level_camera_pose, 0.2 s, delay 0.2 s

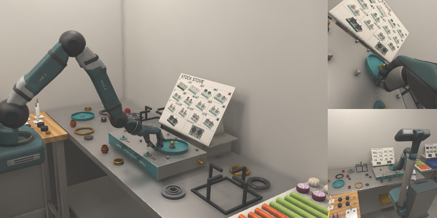R -24 600 1393, 31 94 12, 88 -33 33, 0, tips 15 39 124, 24 54 125, 7 54 126. Base. Camera 695, 0 29 96, 100 -1 0
R494650598531594512588467533000t500500500i500500500m500500500 B500500500

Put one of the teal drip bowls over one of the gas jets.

R494650598531594512588467533018t500491500i500509499m500510499
